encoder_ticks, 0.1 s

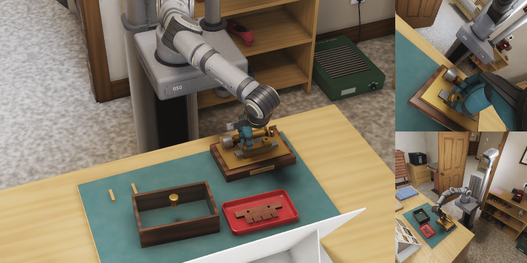R joints 20 72 62 51 -42 107 -147, 519 38 93, 11 -2 -99, -98 15 -11, 14, tips 13 26 104, 20 53 105, 5 53 104. Torso joints 557. Base. Camera 1693 -472 1221, -73 23 -65, 33 94 -3
2280,2873,2756,2625,1567,3264,380,14,13,26,104,20,53,105,5,53,104,557,0,0,2048

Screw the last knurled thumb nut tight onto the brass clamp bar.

2335,2870,2783,2667,1614,3197,564,0,14,43,98,19,46,103,5,46,102,557,0,0,2048
